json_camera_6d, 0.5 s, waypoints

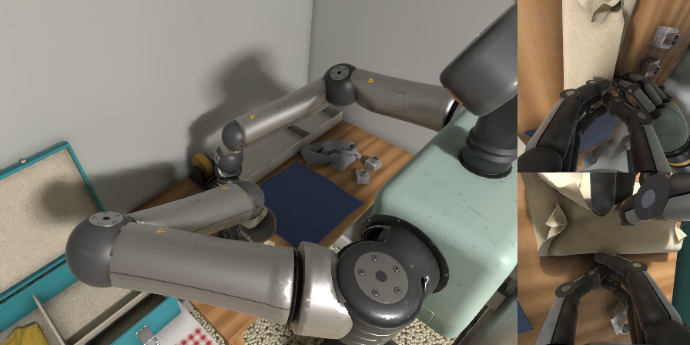R -94 176 1068, -7 93 36, -68 22 -69, 0, tips 0 -3 143, 23 -3 144, 0 9 148, -23 -2 144. L -50 180 985, -21 31 93, -68 -72 9, 0, tips 0 7 146, 23 1 145, 0 -10 149, -23 0 145. Base. Camera 886, -3 -72 -69
{"right": {"position": [-0.094, 0.176, 1.068], "rotation": [0.726, 0.295, -0.622, -0.685, 0.222, -0.694], "gripper": 0.000, "thumb": [0.000, -0.003, 0.143], "index": [0.023, -0.003, 0.144], "middle": [0.000, 0.009, 0.148], "ring": [-0.023, -0.002, 0.144]}, "left": {"position": [-0.050, 0.180, 0.985], "rotation": [-0.700, 0.614, -0.364, -0.683, -0.724, 0.093], "gripper": 0.000, "thumb": [0.000, 0.007, 0.146], "index": [0.023, 0.001, 0.145], "middle": [0.000, -0.010, 0.149], "ring": [-0.023, 0.000, 0.145]}, "base": [0.000, 0.000, 0.000]}

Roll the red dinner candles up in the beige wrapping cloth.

{"right": {"position": [-0.094, 0.176, 1.068], "rotation": [0.726, 0.295, -0.622, -0.685, 0.222, -0.694], "gripper": 0.000, "thumb": [0.000, 0.004, 0.140], "index": [0.023, -0.003, 0.144], "middle": [0.000, -0.001, 0.144], "ring": [-0.023, -0.002, 0.144]}, "left": {"position": [-0.055, 0.172, 0.986], "rotation": [-0.703, 0.612, -0.363, -0.675, -0.734, 0.069], "gripper": 0.000, "thumb": [0.000, -0.002, 0.142], "index": [0.023, 0.001, 0.145], "middle": [0.000, 0.001, 0.144], "ring": [-0.023, 0.000, 0.145]}, "base": [0.000, 0.000, 0.000]}
